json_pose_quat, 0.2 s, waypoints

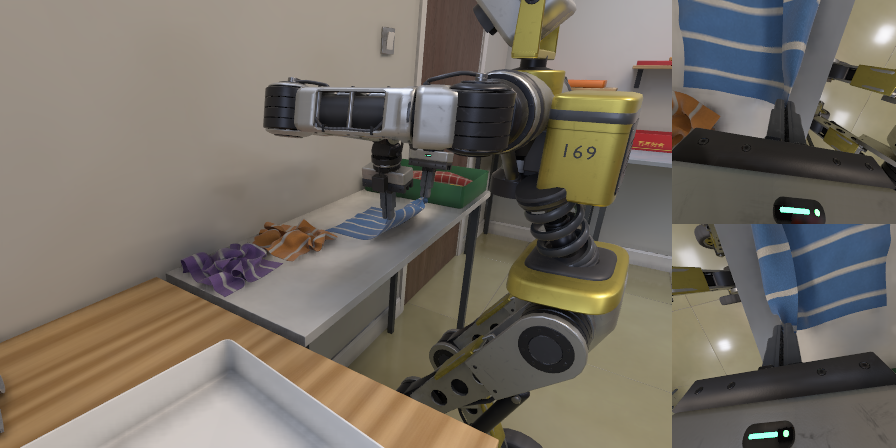R 331 -250 82, -1 18 -98, 100 4 0, 2. L 323 -31 81, 1 -17 -98, -100 -4 0, 2. Base. Camera -150 805 413, 57 -75 -35, -79 -61 1
{"right": {"position": [0.331, -0.250, 0.082], "rotation": [0.064, -0.690, -0.718, -0.063], "gripper": 0.002}, "left": {"position": [0.323, -0.031, 0.081], "rotation": [0.060, 0.718, -0.691, 0.062], "gripper": 0.002}, "base": [0.000, 0.000, 0.000]}

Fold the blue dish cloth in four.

{"right": {"position": [0.312, -0.251, 0.066], "gripper": 0.000}, "left": {"position": [0.304, -0.032, 0.065], "gripper": 0.000}}
